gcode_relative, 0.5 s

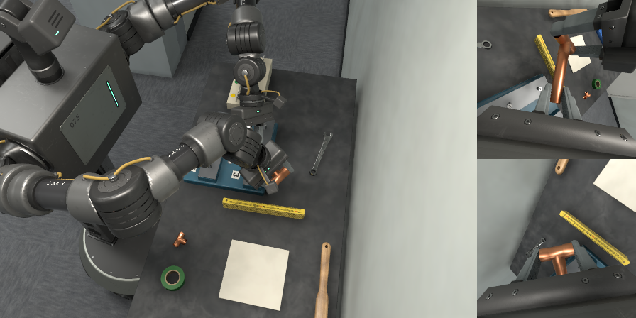R 617 52 162, 36 27 -89, -46 -78 -43, 58. L 526 108 165, 28 -58 -76, -46 -78 43, 21. Base. Camera 746 -449 1083, -23 48 -85, 93 38 -4

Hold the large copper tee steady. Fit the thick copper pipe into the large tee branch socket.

T1 G91 G1 X0.0 Y0.0 Z0.0 A0.0 B0.0 C0.0 S47.7
T2 G91 G1 X11.9 Y-7.0 Z0.0 A0.0 B0.0 C0.0 S0.0
